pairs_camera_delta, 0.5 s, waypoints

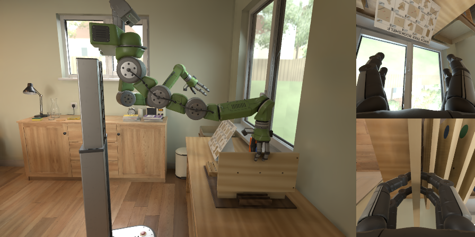R 385 187 982, -1 98 21, -1 -21 98, 8, tips 18 -11 145, 18 13 146, -18 12 146, -18 -11 146. L 179 -208 1595, 67 57 47, -46 -19 87, 126, tips 18 74 147, 18 -74 147, -18 -74 147, -18 74 147. Base. Camera 1362, 1 -98 -20

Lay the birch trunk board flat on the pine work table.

R: position x=+3 y=-139 z=-15 rotation rx=-0.2 ry=+9.0 rz=+2.3 grip=-8 thumb thumb_x=+0 thumb_y=+34 thumb_z=-23 index index_x=+0 index_y=-48 index_z=-39 middle middle_x=+0 middle_y=-48 middle_z=-39 ring ring_x=+0 ring_y=+46 ring_z=-38 | L: position x=+0 y=+0 z=+0 rotation rx=+0.0 ry=+0.0 rz=-0.1 thumb thumb_x=+0 thumb_y=+0 thumb_z=+0 ring ring_x=+0 ring_y=+0 ring_z=+0 | base forward=+0 left=+0 turn_left=+0.0
